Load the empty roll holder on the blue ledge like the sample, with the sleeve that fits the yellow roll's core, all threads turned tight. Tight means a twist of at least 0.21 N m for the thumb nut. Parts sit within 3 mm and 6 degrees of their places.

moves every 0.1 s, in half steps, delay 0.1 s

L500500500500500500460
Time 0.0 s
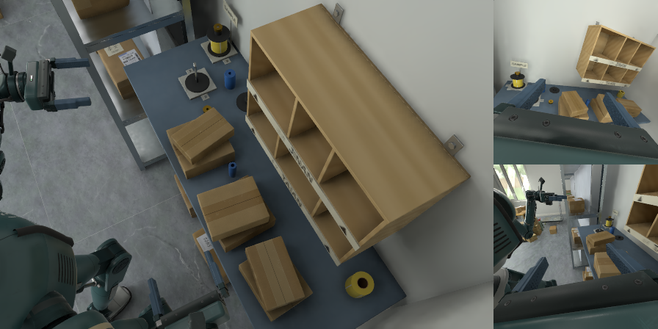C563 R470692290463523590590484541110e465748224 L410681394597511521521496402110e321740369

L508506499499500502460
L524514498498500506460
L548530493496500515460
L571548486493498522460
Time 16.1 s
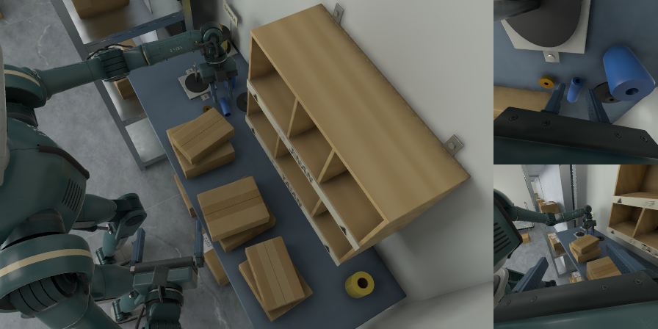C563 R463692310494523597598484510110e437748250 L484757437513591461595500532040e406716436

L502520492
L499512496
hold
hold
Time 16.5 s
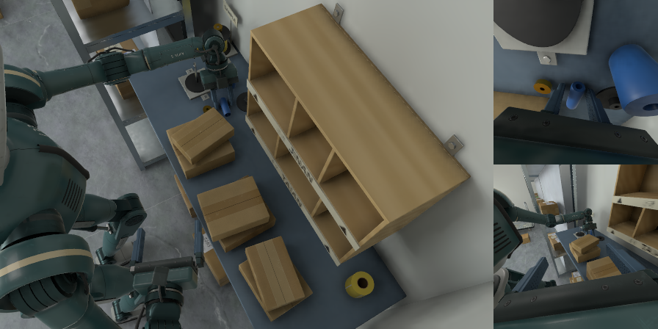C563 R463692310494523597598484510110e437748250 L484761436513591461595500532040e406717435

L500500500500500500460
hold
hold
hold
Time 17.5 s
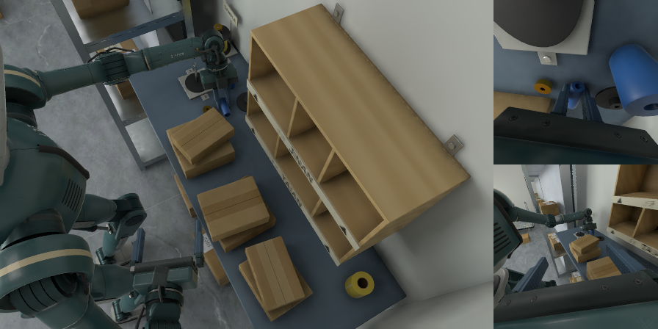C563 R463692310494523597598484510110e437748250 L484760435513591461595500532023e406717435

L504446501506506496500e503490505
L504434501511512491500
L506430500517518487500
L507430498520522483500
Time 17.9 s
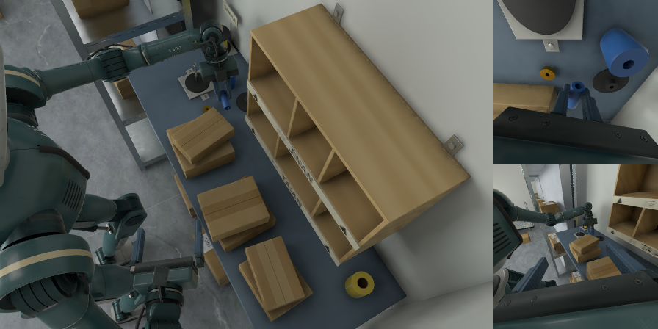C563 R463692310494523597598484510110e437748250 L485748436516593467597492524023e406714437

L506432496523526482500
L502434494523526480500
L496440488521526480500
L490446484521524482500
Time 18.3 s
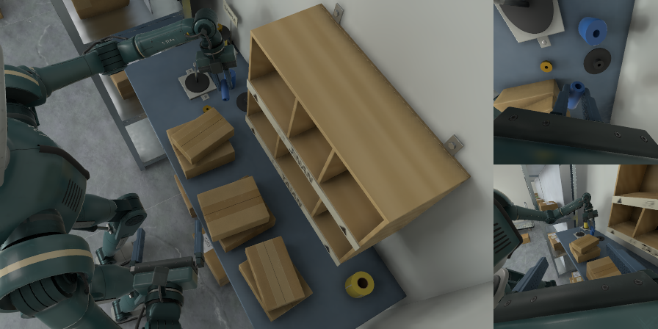C563 R463692310494523597598484510110e437748250 L486734434524595479597476503023e403711441

L487458481518520485500
L485470482514516488500
L489486488508510494500
hold
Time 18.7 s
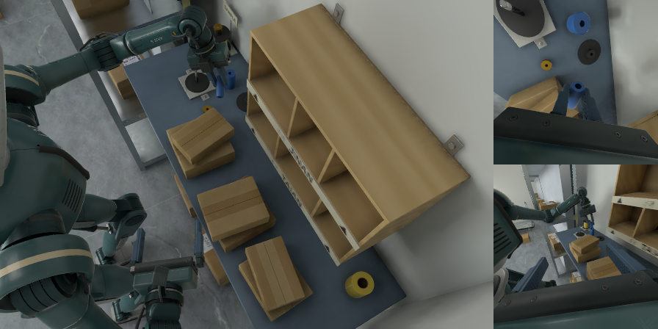C563 R463692310494523597598484510110e437748250 L483727431531594487594468488023e400711443

hold
hold
B500500501
B500500509
B501499524
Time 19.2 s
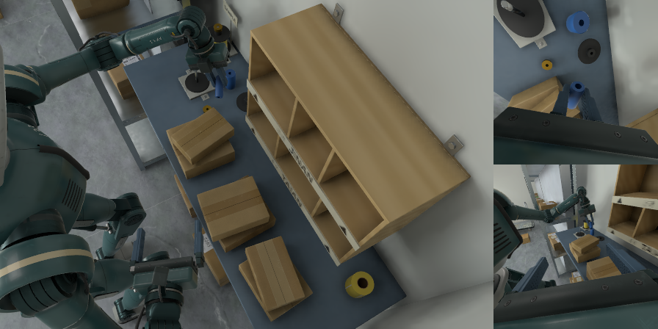C563 R463692310494523597598484510110e437748250 L483727431530594486594468488023e400711443

B503499541
B504498555
B504498565
B503498568
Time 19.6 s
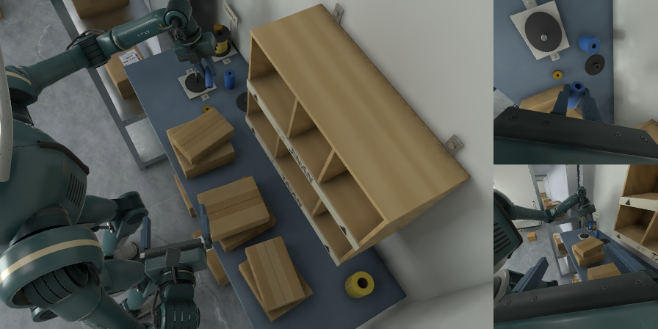C563 R466692322481523596596484523110e450748261 L470727444532594490595468501023e383711446

B503498567
B504498561
B503499550
B502499535
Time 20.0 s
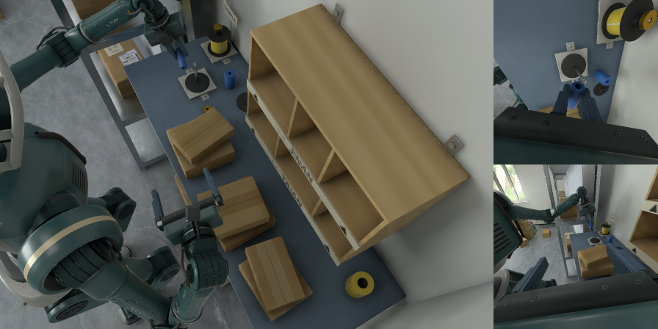C563 R467691338465523591591484539110e460748272 L449727459533594496593468517023e367711446

B501500518
hold
hold
hold
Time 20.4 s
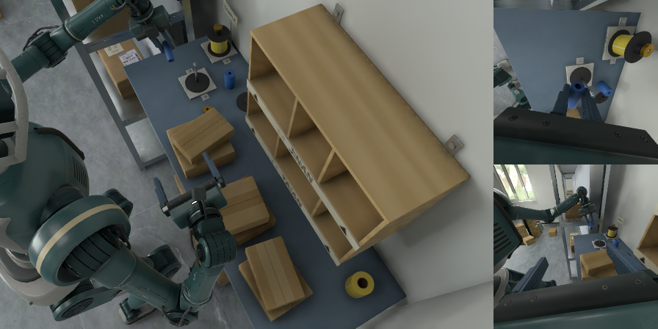C563 R466692344459523588588484545110e464748278 L441727463533594498592468523023e360711446

hold
hold
E496502
E481512
E461524
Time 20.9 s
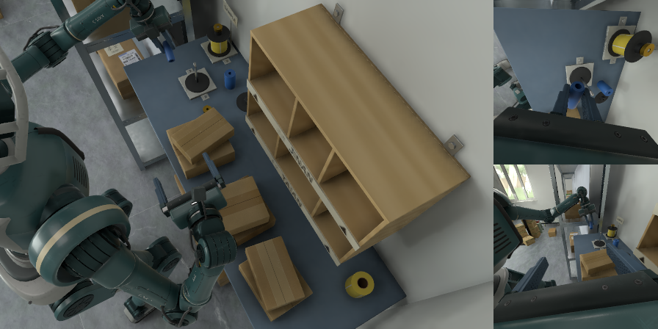C563 R466692344459523589588484544110e464748278 L441727463533594498592468523023e360711446

E451530
E461524
hold
hold
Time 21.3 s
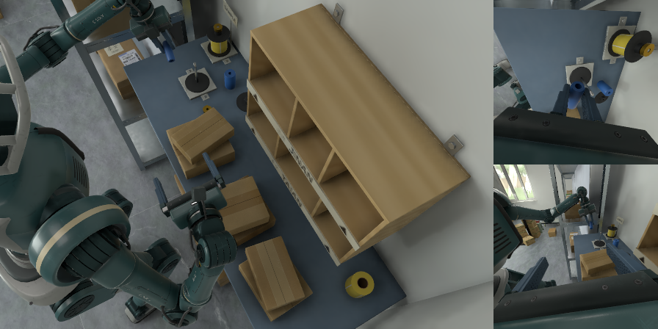C563 R466692344459523589588484544110e464748278 L441727463533594498592468523023e360711446

hold
hold
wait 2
L500500496511508497500
L502498492520518492500
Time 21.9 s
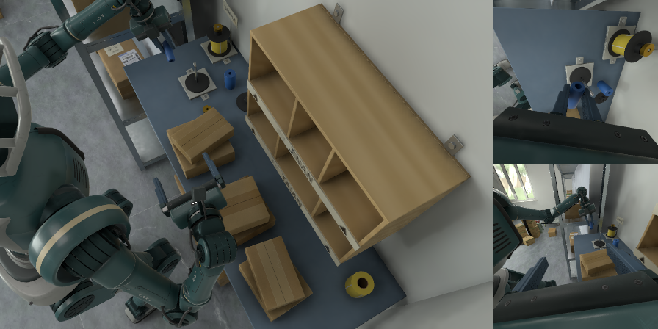C563 R466692344459523589588484544110e464748278 L441727463533594499592468522023e359711446

L501498489525524491500
L502496488527524492500
L502498488527524492500
L502498488527524492500
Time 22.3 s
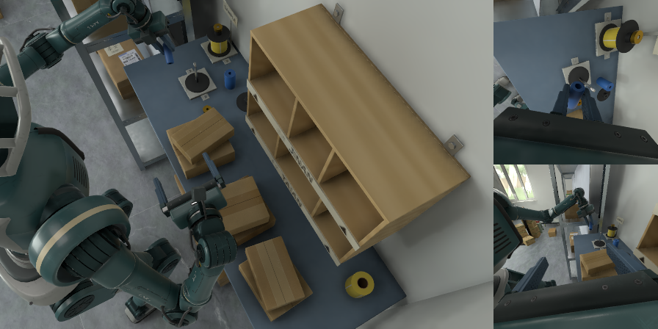C563 R466692344459523589588484544110e464748278 L442727461539592509592461503023e355713446

L502496488526524489500
L503496486526526489500
L504496488528526490500
L504496488528524490500
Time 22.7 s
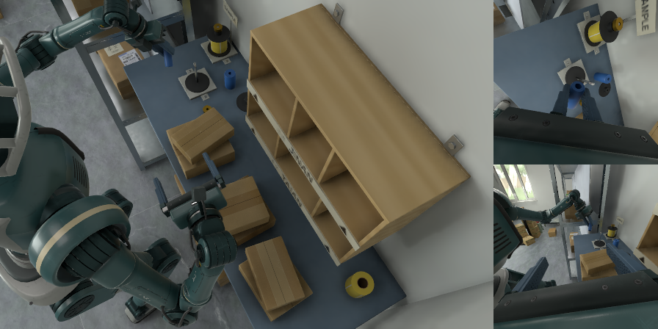C563 R466692344459523589588484544110e464748278 L442726458549585519586456475023e348715446

L502496488527524492500
L503496486527524492500
L503496486528524490500
L504496484528526490500
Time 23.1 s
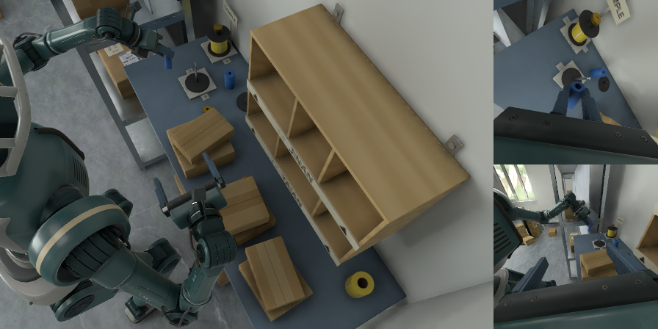C563 R466692344459523589588484544110e464748278 L443725456557578525578458454023e344716445

L503496486527526492500
L503496486528524490500
L503496486526524489500
L502494483526524489500
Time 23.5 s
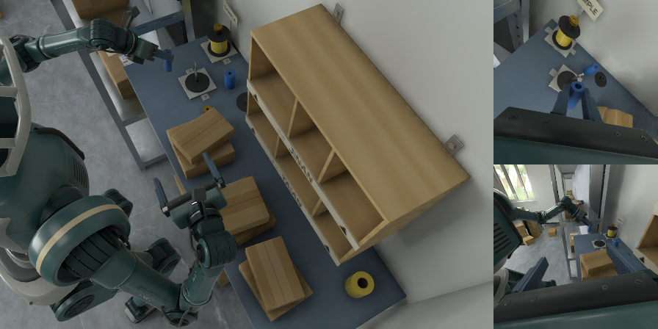C563 R466692344459523589588484544110e464748278 L444725452569567529563465431023e336717444

L502494483527526492500
L502496483527526492500
L502496483528524490500
L502496483528524490500
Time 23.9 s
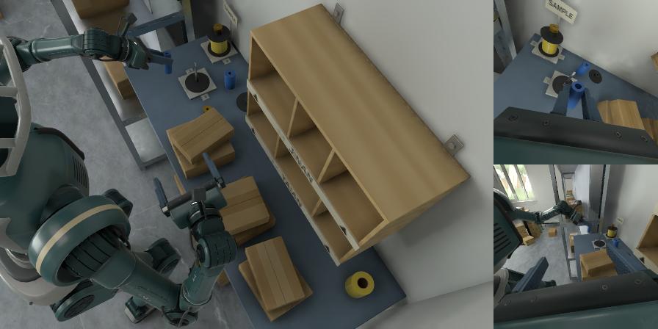C563 R466692344459523589588484544110e464748278 L444724448578556527547477415023e330717443

L503496481528524490500
L502494483525524491500
L502496483524522493500
L500496487522520493500
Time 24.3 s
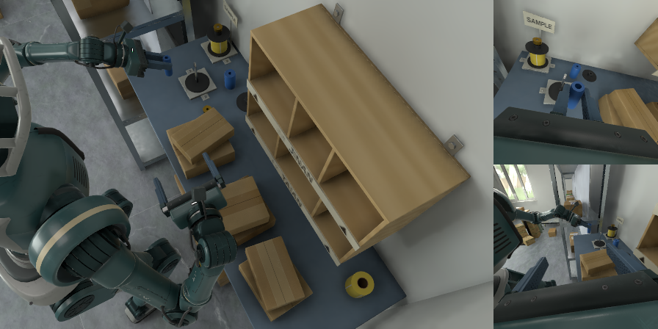C563 R466692344459523589588484544110e464748278 L445722445586545523530492405023e325716443

L501498489514512494500
L500500496506506497500
L501500498
hold
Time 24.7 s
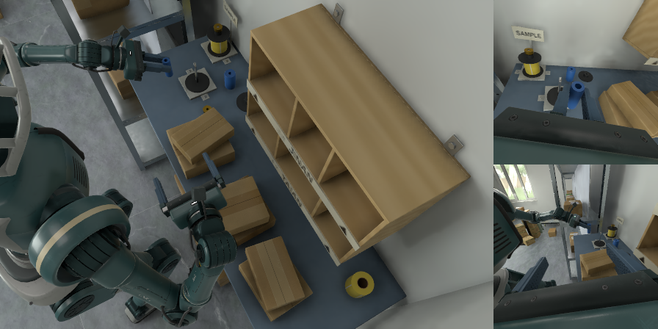C563 R466692344459523589588484544110e464748278 L445722443589541520522500402023e323716442

hold
hold
hold
L511500508
L525500520
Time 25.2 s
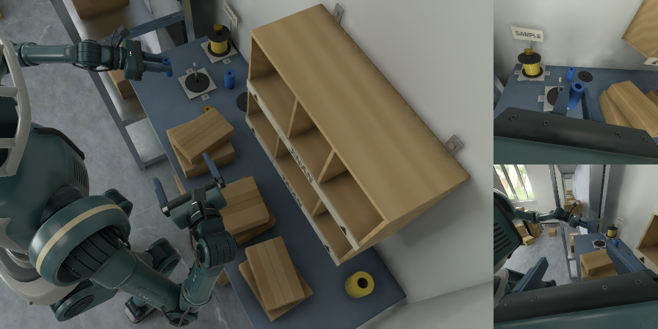C563 R466692344459523589588484544110e464748278 L446722444589541520522500402023e324716442

L541500533
L550500542499500502500
L554500547e554492513
L554500547
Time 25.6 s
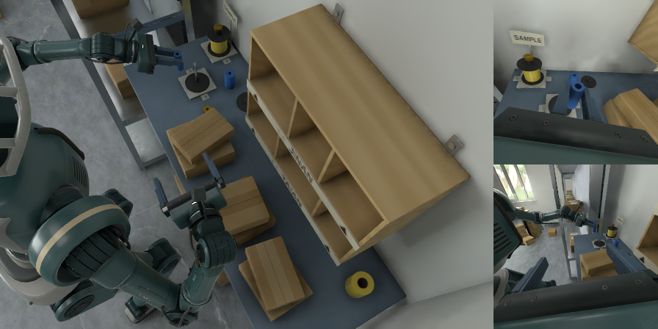C563 R466692344459523589588484544110e464748278 L456722452589542519522499402023e334716444

L544498537
L528500524
L516500513500500500500
L506500506
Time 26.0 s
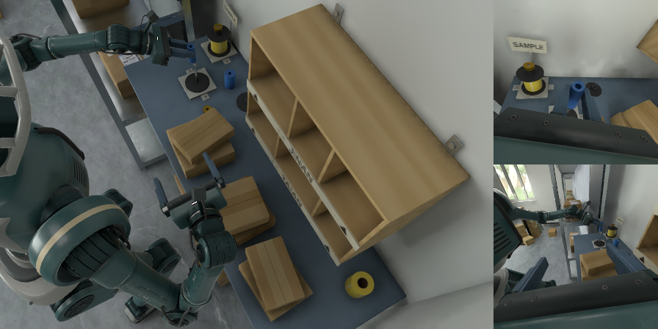C563 R466692344459523589588484544110e464748278 L462722457589542520522500402023e340715445

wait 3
L500500500
hold
hold
L500508500
L500518500
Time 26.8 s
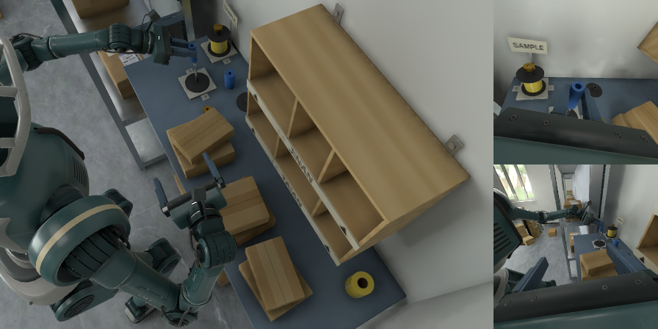C563 R466692344459523589588484544110e464748278 L463723458589542519522499402023e341716445

L500524500
L500526500
L500538500
L500554500
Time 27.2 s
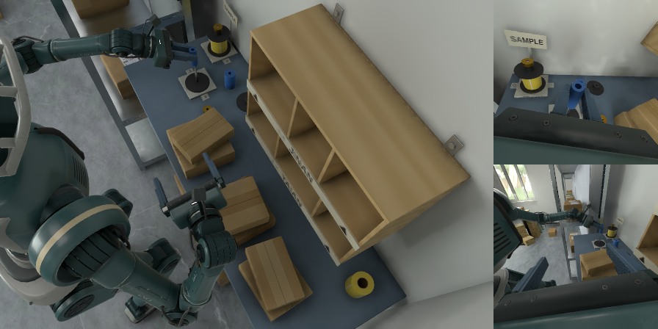C563 R466692344459523589588484544110e464748278 L463727458589542519522499402023e340717444

L500564500
L498568499
L498566499e498520487
L500560500
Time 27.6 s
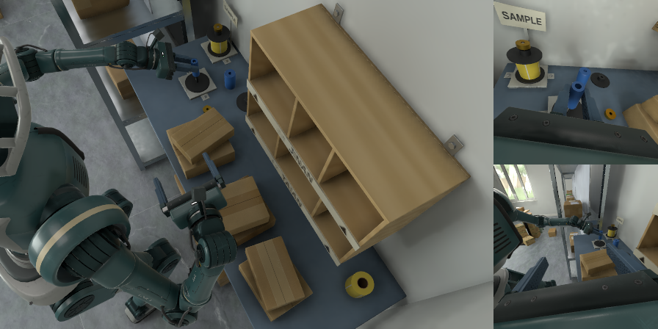C563 R466692344459523589588484544110e464748278 L463742458589542519522499402023e339723441

L500544500
L498528499
L500510500
L500504500
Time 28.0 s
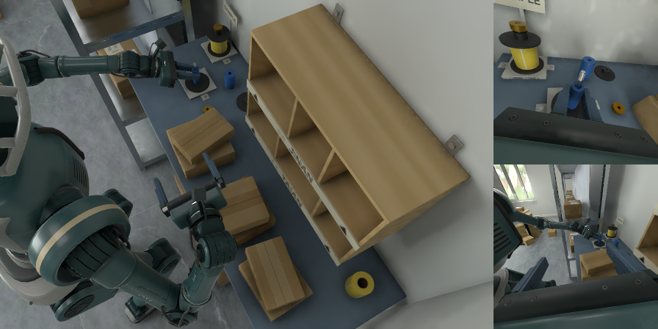C563 R466692344459523589588484544110e464748278 L463749458589541519522499402023e339726439

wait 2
L500502500499500502515
hold
L500502500500500500500
hold
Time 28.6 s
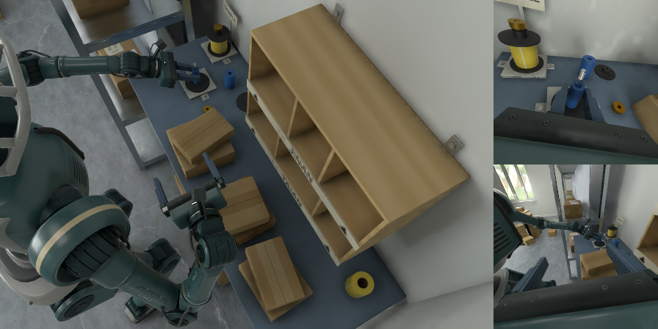C563 R466692344459523589588484544110e464748278 L463749458589542519522499402037e339726439

hold
hold
R506504497497502501478 L496492500500500500511
R519508490496508503500 L490482497
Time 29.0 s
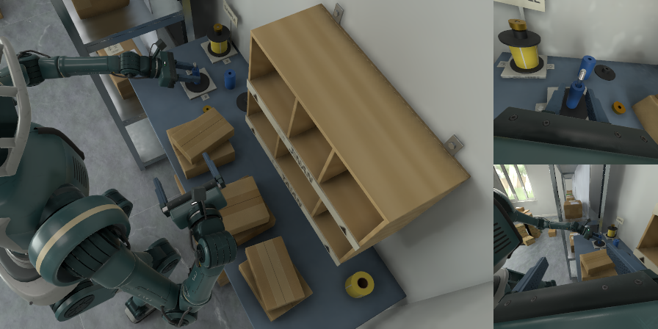C563 R467692344460523589588485544105e464747278 L463749458589542519522499402039e339726439

R542518477494516503500 L480462496
R563530463488524505500e483490443 L468444492
R577536453483528507500e480486431 L453436486499500506500
R580538447482532509500e478480430 L439448474498502517500
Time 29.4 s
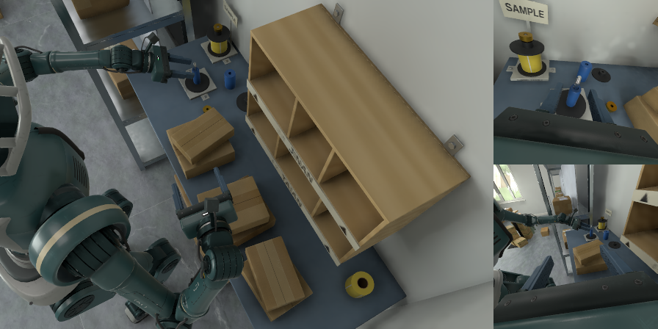C563 R478697337473529592595491531088e460746269 L456739456588543519522499402049e333721442

R581540445482532509500e476478435 L428462469496504525500
R581540441483532507500e478482448 L421474465495506531500
R578540437481532506500e483484459 L421478465493508535500
R577542436480534508500e480476449 L420480467494508537500
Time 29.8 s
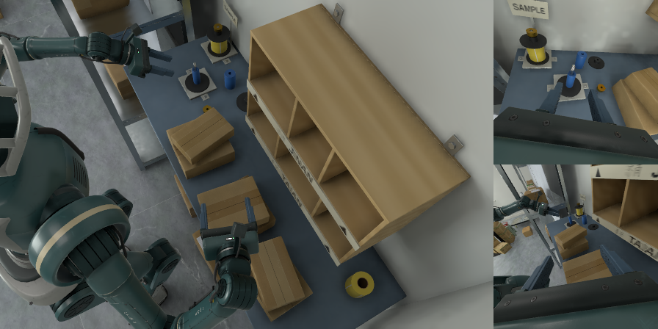C563 R495706324492540591600500509088e456742257 L440732449578561515518500402049e323710445

R577540436482532509500e482472452 L421480470495508536500
R578542433482532509500 L420478471493508535500
R580542434481534506500 L432482475493508530500
R580544438481534506500 L451488481495506522500
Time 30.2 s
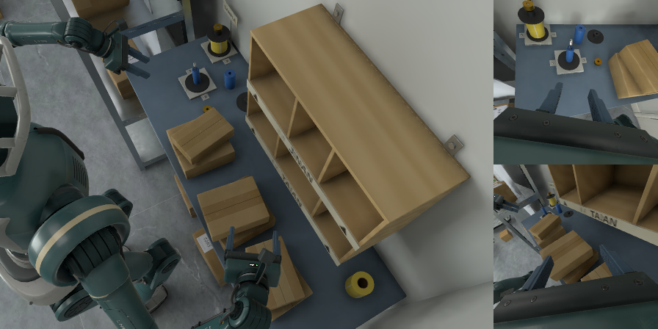C563 R511715310510552585599505485088e453738250 L424728443562578508513500401049e317700446

R583542442480532508500 L470492489498504512500
R585542446482532509500
R587542451483534507500
R589542456483534507500 L502502501499500502500
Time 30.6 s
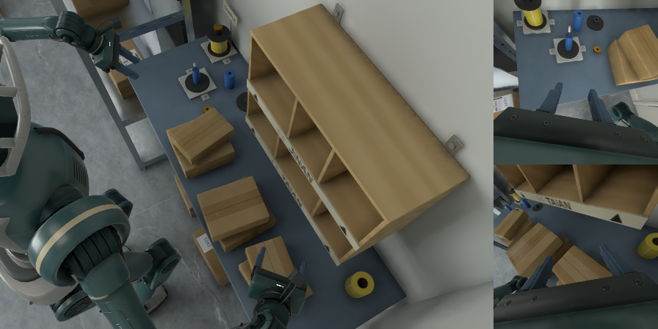C563 R529724298525563573592508461088e456733246 L420727442557582507512500401049e316699446

R590538462483534507500
R592538467483534507500
R592538472484534505500
R595536475484534505500
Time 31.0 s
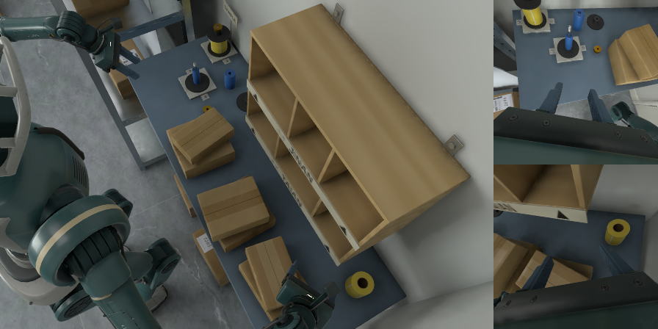C563 R546731291536572559582507442088e461729245 L420727442557582507512500401049e316699446

R595534478483534507500
R595534482483534507500
R581528488486530504500
R556518493490520502500
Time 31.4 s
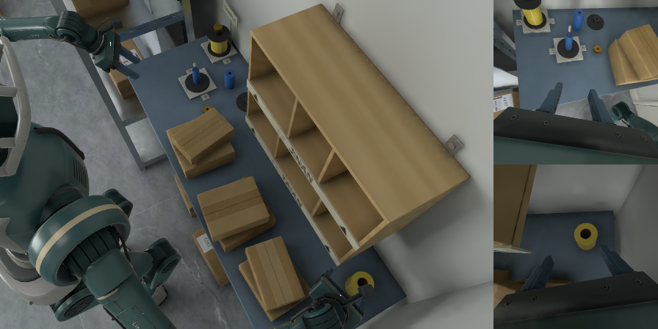C563 R567739286544581539564502423088e473718246 L420727442557582507512500401049e316699446

R533508497496512500500e521488511
R516504499498506499500
hold
hold
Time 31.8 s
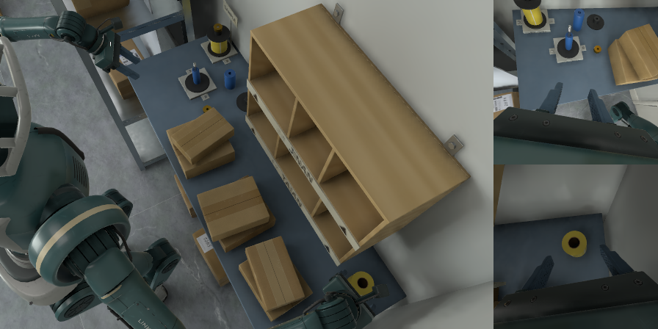C563 R571741286546582534559500420088e476716248 L420727442557582507512500401049e316699446

R499500502500500500500
hold
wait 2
R508512506
R518528514
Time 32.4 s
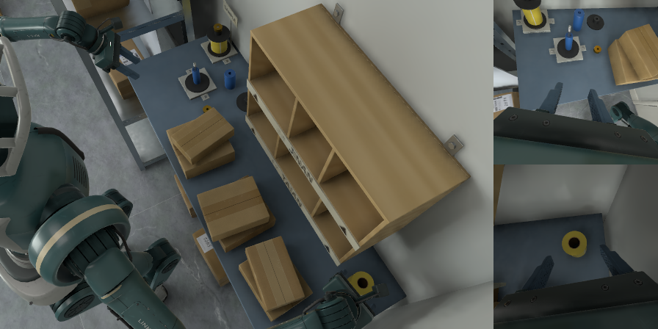C563 R572742286546582534559500420088e477716248 L420727442557582507512500401049e316699446

R527548521
R533556524
R531554523
R527546521500502500484
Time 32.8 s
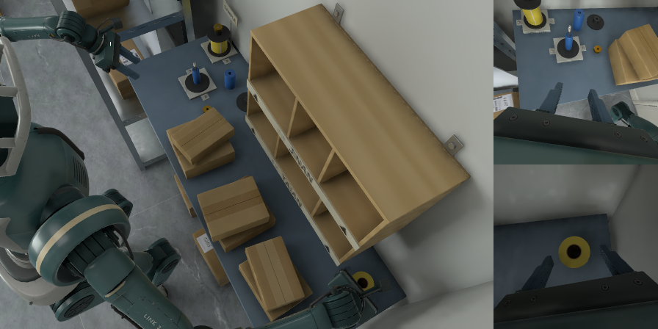C563 R578752291546582534560500420088e481717253 L420727442557582507512500401049e316699446

R521536516
R515524510
R507512504
R502504501
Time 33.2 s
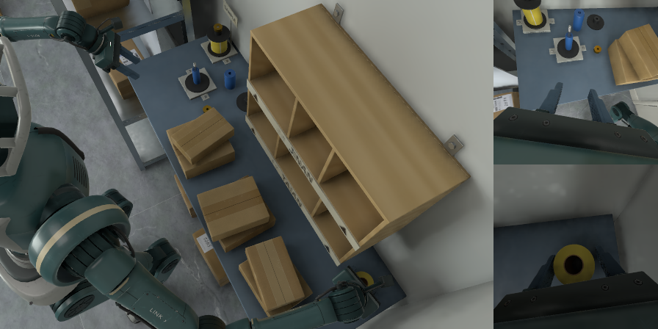C563 R581758294546582534559500419072e483718257 L420727442557582507512500401049e316699446

hold
R500500500500500500460
R500500500500500500460
R500500500500500500460
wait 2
R500500500500500500460
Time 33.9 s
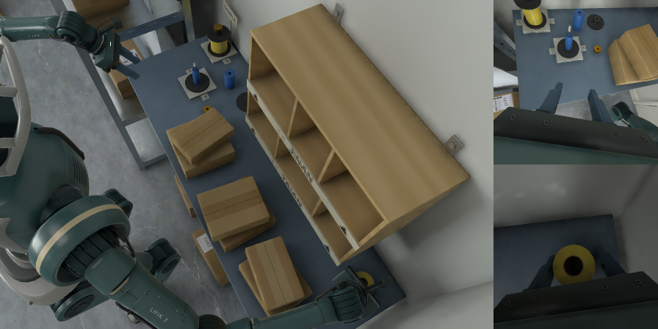C563 R581758294546582534559500419064e483718257 L420727442557582507512500401049e316699446

R500500500500500500460
R500500500500500500490
R500500500500500500490
R500500500500500500490
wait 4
R494488494500502500500
